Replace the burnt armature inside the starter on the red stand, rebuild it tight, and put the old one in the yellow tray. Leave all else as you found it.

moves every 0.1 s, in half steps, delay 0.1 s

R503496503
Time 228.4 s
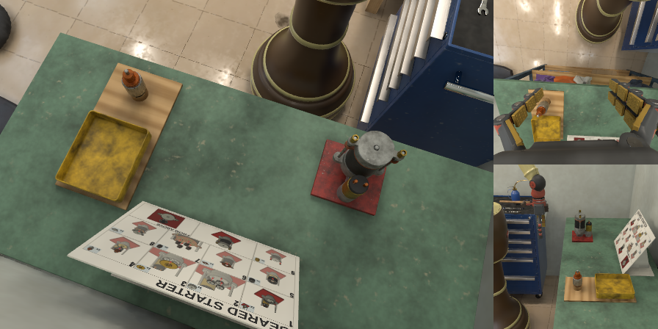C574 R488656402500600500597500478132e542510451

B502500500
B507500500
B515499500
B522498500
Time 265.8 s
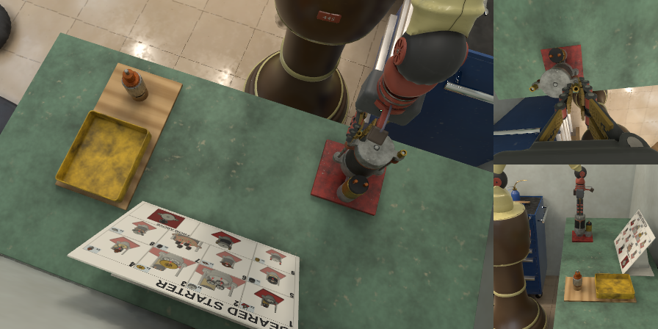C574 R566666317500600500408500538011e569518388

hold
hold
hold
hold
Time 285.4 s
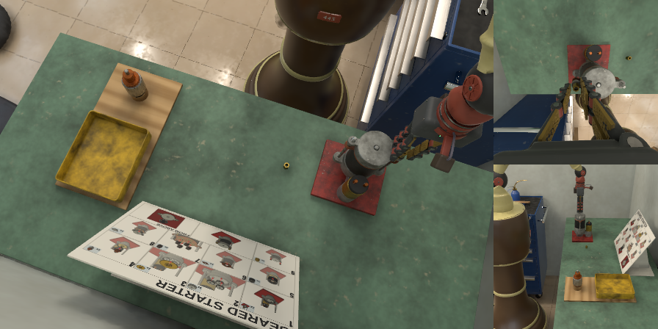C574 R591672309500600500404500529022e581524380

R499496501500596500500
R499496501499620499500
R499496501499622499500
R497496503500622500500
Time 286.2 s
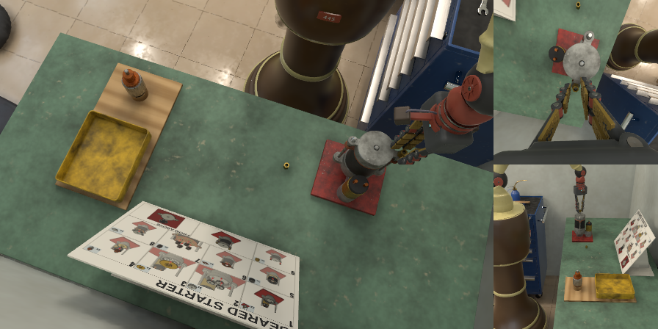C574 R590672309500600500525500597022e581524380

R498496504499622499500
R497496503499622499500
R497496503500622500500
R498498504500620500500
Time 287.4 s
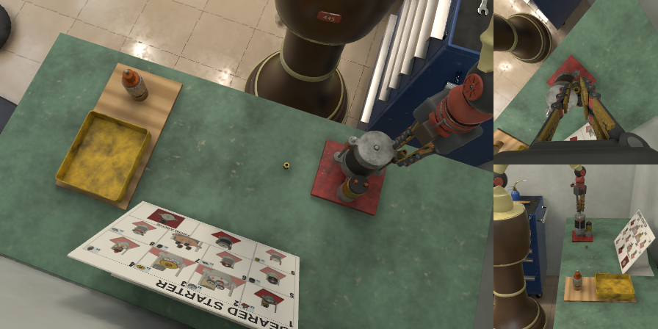C574 R590672309499600500537501407022e581524380

R497496503499622499500
R498496504499620499500
R500496503500612500478
R500496503500574500500
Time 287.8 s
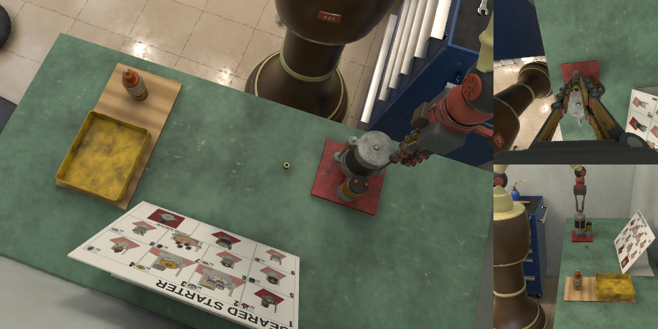C574 R590672309500600500444500417022e581524380

hold
hold
hold
hold
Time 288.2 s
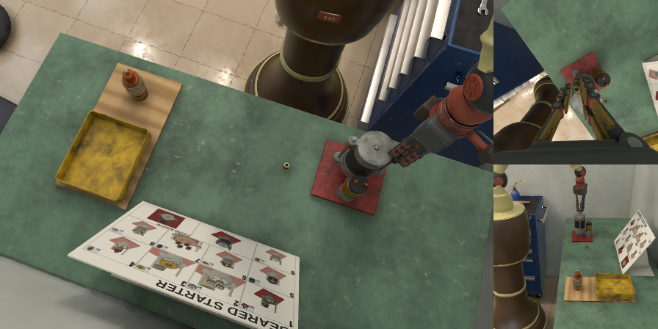C574 R590672309499600500427499431014e581524380

hold
hold
hold
hold
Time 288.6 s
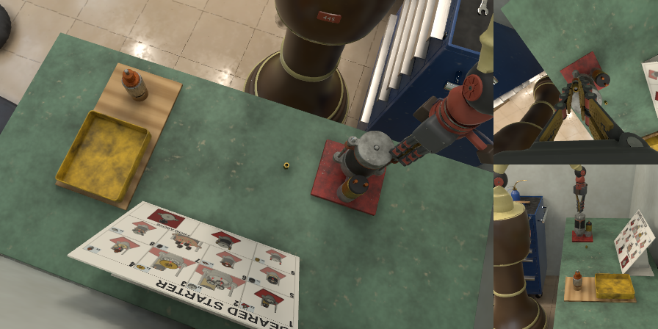C574 R590672309499600500427499431011e581524380

hold
hold
R498496504500452500500
R498496504500404500500
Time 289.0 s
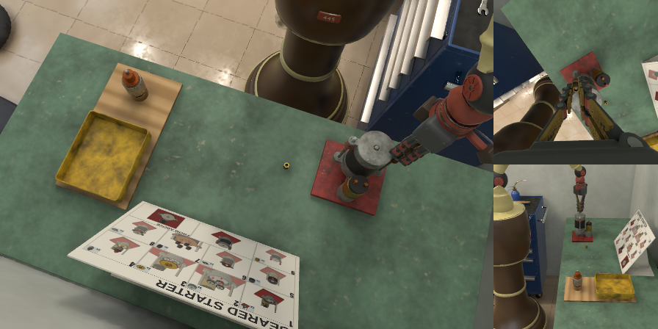C574 R590672309499600500436500423011e581524380

R498496504500380500500
R498496504501378501500
R498496504501378501500
R498496504501378501500
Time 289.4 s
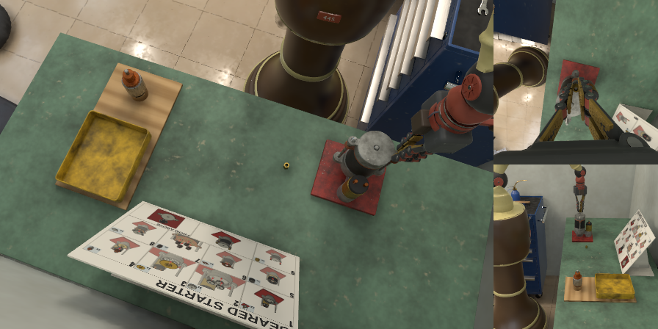C574 R590672309499600500516500401011e581524380

R498496504500378500500
R498496504500378500500
R498496504501378501500
R498496504501378501500
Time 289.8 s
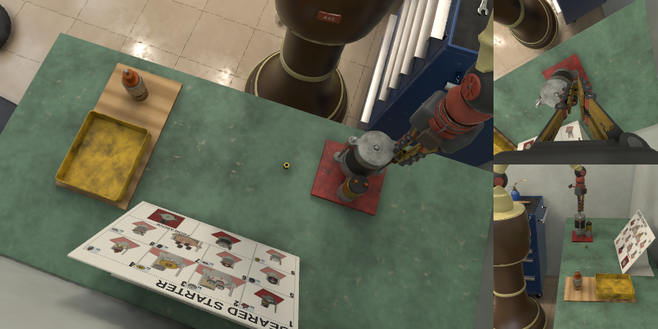C574 R590672309500600500586500449011e581524380

R498496504501378501500
R500496506501378501500
R500496506501378501500
R500496506500378500500
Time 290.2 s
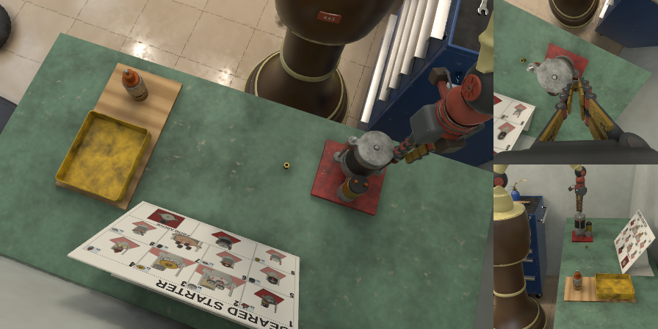C574 R590672308500600500594500533011e581524380

R500496506500378500500
R500496506501378501500
R500496506501378501500
R500496506501378501500
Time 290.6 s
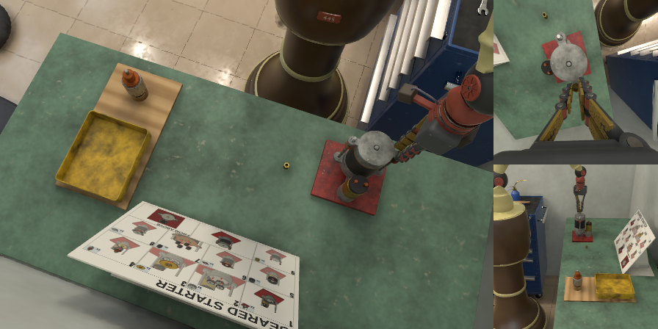C574 R590672308500600500545500589011e581524380

R500496506501378501500
R500496506501378501500
R500496506500378500500
R500496506500378500500
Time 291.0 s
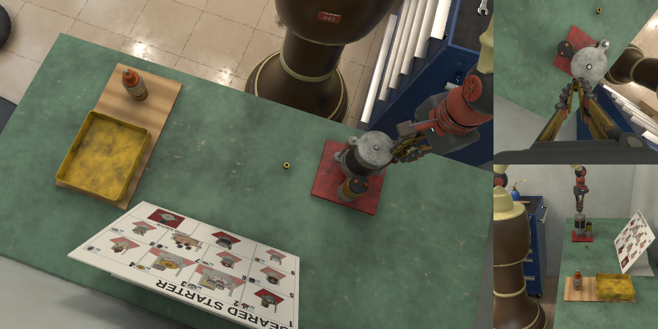C574 R590672308500600500451500587011e581524380

R500496506501378501500
R500496506501386501514
R500496506500426500511
R500496506500470500500
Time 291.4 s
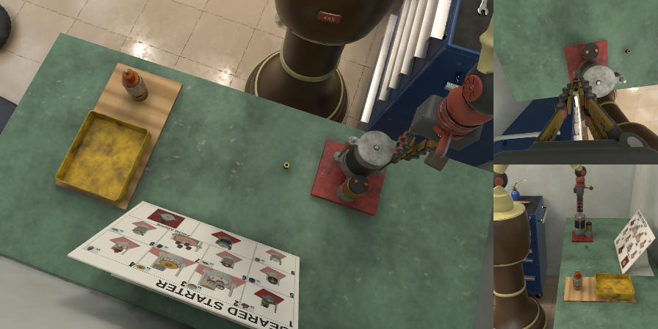C574 R590672309500600500405500531012e581524380

hold
hold
hold
hold
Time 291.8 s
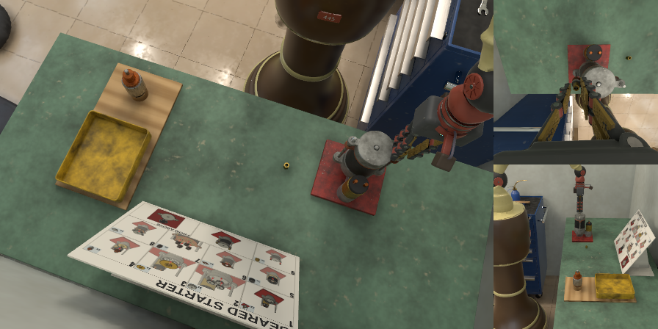C574 R591671309500600500404500529022e581524380

hold
hold
hold
R499496501500548500500
R499496501500596500500
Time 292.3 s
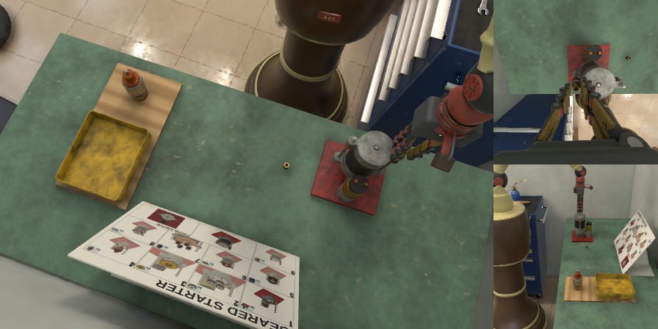C574 R591671309500600500405500531022e581524380

R497496503499620499500
R497496503499622499500
R497496503500622500500
R497496503500622500500
